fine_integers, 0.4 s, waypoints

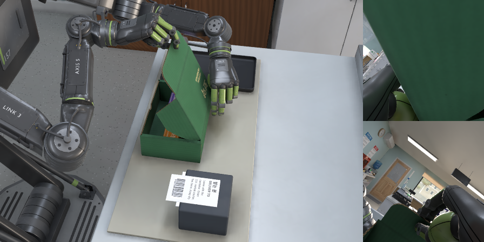R 508 28 266, 78 9 -61, 61 8 79, 0, tips 15 40 124, 24 53 126, 5 52 125, -10 40 60, -21 40 55. L 627 39 58, 8 -33 -94, -21 92 -34, 13, tips 15 -32 125, 24 -60 125, 6 -61 125, -10 -40 66, -22 -39 59. Base. Camera 676 -918 925, -11 71 -69, 99 16 1
50796,2762,26582,15863,17902,8674,0,1530,3979,12359,2409,5340,12607,536,5192,12479,-986,4031,6046,-2121,3983,5493,62724,3948,5768,-3368,30378,-5261,1338,1495,-3223,12452,2364,-6047,12515,619,-6075,12546,-999,-4044,6601,-2161,-3913,5947,0,0,0

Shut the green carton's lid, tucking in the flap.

49314,2759,25009,14080,15900,10577,0,1730,6012,11451,2095,4102,12017,508,4282,12023,-984,4128,5700,-2114,4043,5318,62753,3935,5764,-3373,30373,-5265,1345,1488,-3238,12452,2345,-6059,12526,619,-6083,12520,-1003,-4062,6600,-2113,-3918,5908,-5,-1,2
